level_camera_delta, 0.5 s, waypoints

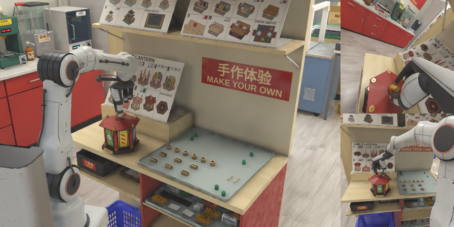R -240 650 1538, 0 100 -1, -30 1 95, 20, tips 21 37 176, 22 96 178, 9 62 105, -14 57 94, -30 56 84. Base. Camera 831, 0 39 92, 100 0 0

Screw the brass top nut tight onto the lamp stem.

R500501502501412502500t500500500i500499500m500500500r500500499l500500501 B500500500
